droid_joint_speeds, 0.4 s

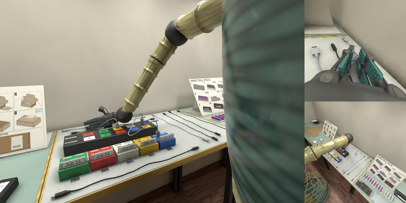R joints 92 28 31 83 132 -42 -16, 942 -174 809, 84 44 -31, 46 -89 0, 17. Torso joints 747. Base. Camera 153 178 1096, 65 -74 -20, -75 -66 -2

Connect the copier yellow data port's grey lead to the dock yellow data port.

[0.00, 0.00, 0.00, 0.01, 0.00, -0.01, 0.00, 1.00, 0.000, 0.000, 0.000, 0.000]
